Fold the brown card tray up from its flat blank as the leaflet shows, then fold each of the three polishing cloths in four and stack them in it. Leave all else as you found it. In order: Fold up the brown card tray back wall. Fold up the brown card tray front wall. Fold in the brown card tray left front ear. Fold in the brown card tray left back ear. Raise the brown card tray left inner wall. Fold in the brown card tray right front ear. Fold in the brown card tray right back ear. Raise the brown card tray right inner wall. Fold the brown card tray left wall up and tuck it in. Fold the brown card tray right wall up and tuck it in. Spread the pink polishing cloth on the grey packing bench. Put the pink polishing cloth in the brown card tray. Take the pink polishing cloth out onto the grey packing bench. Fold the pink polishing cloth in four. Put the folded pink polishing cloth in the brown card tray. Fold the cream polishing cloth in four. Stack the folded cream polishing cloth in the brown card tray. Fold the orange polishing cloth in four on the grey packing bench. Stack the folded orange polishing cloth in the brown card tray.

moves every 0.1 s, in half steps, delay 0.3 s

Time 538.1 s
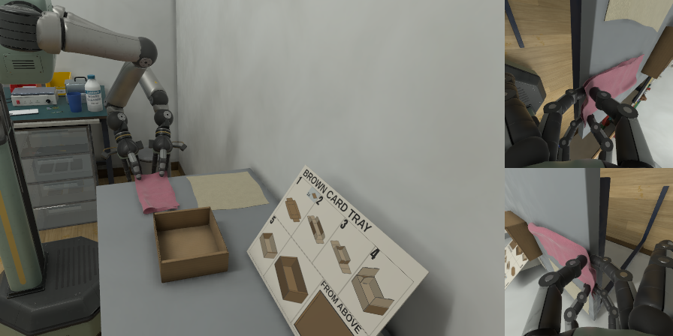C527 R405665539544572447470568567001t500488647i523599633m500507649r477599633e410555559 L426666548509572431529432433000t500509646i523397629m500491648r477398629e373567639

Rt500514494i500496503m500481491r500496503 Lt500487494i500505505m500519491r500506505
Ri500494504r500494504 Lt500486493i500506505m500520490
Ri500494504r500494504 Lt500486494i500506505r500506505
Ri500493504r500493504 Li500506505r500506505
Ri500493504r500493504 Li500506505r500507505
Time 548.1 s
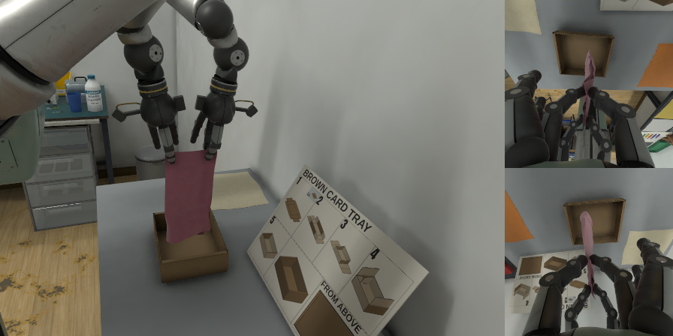C527 R459590435518598505468501595001t500489646i523578645m500508648r477578645e480484375 L482590441482598494532500405000t500507646i523423645m500491649r477422645e435492486

hold
hold
hold
hold
hold
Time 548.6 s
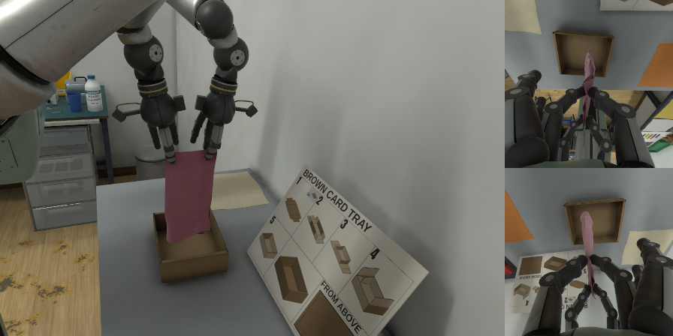C527 R459590435518598505468501595001t500489646i523578645m500508648r477578645e480484375 L481590441482598494532500405000t500507646i523423645m500491649r477422645e435492486

hold
hold
hold
R499514496 L499514496
R502530494500502500500 L500528494
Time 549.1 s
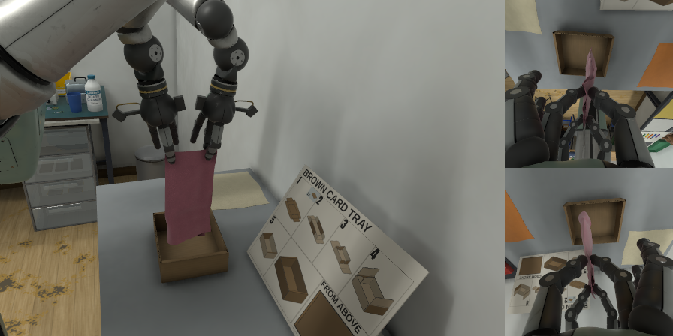C527 R459590435518598505468501595001t500489646i523578645m500508648r477578645e480484375 L481590442482598494532500405000t500507646i523423645m500491649r477422645e435492486

R502536492 L502536492500502500500
R504534493502502501500 L504536493
R503534490 L502534492
R502534492 L500534494
R498534501 L496534501501502498500
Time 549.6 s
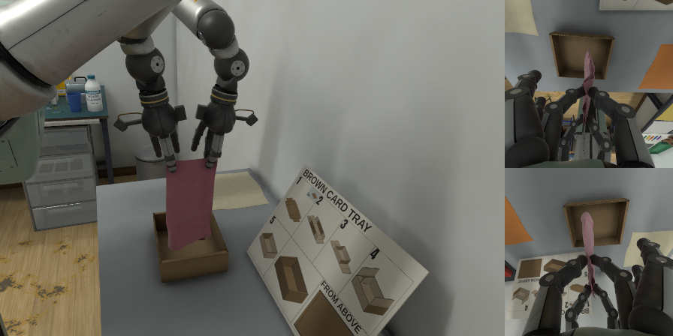C527 R460597434518598505469500595001t500489646i523578645m500508648r477578645e483489377 L482597440481598494531500405000t500507646i523423645m500491649r477422645e438496485

R495534511 L493534510
R492530514e499518527 L493530517
R492526514 L493526517
R491524516 L492524514
R493524517 L492524514
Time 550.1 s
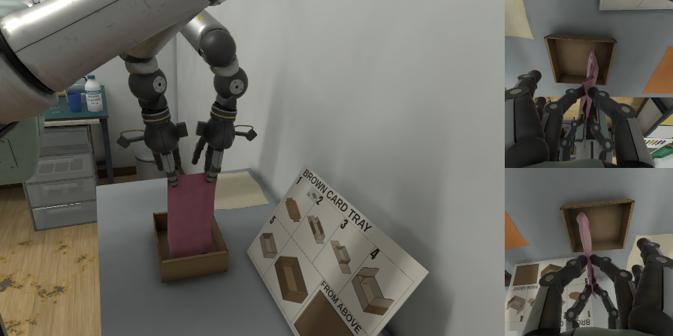C527 R460607434518598506469500595001t500489646i523578645m500508648r477578645e484495382 L482607442482598494530500405000t500507646i523423645m500491649r477422645e440501486

R493524519 L491524518
R490524522 L490524522
R489524524 L489524526
R489526524 L489526526
R491526525 L489526524
